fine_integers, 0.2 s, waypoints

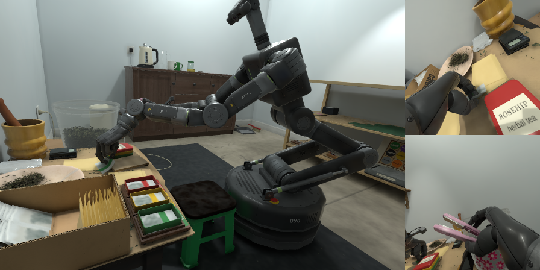R 752 -178 161, 31 92 -24, 79 -11 61, 35, tips 12 21 124, 24 71 125, 6 70 125, -10 41 61, -22 40 55. L 801 233 31, 5 4 -100, -81 -58 -6, 1, tips 15 -39 123, 23 -56 125, 7 -54 125, -10 -41 59, -21 -41 54. Base. Camera 538 1031 379, -11 -95 -28, -99 9 8
75240,-17791,16052,-12835,-18327,-16801,3504,1193,2089,12399,2404,7149,12549,629,7038,12504,-958,4106,6081,-2161,4021,5493,80080,23305,3053,-27480,14082,-404,118,1545,-3889,12347,2320,-5622,12496,652,-5392,12510,-1020,-4135,5924,-2133,-4062,5378,0,0,0

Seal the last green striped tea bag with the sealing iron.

75212,-17786,16082,-12832,-18333,-16808,1974,1334,2552,12373,2394,6972,12522,621,6997,12461,-962,4115,6070,-2138,4022,5483,80077,23269,3603,-27473,14149,-546,0,1599,-4197,12247,2295,-5502,12460,638,-5276,12399,-1047,-4171,5906,-2103,-4041,5412,-1,1,-4
